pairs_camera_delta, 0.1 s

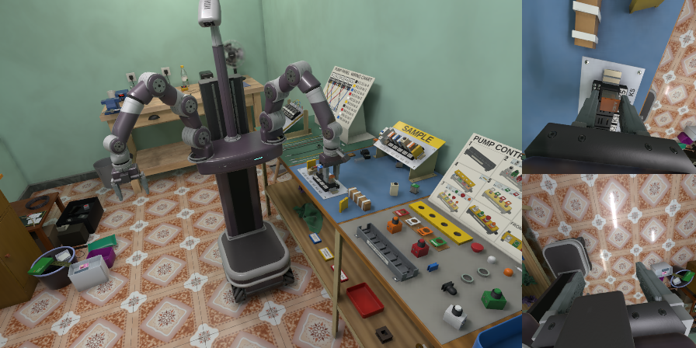R -522 81 1223, 10 86 51, -94 24 -22, 94. L 311 17 1319, 10 86 50, -95 24 -22, 38. Base. Camera 776, -10 -86 -51

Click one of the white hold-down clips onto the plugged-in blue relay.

R: position x=+0 y=+0 z=+0 rotation rx=-0.1 ry=+0.0 rz=+0.0 | L: position x=-1 y=-2 z=-1 rotation rx=+0.1 ry=+0.0 rz=-0.1 | base forward=+0 left=+0 turn_left=+0.0
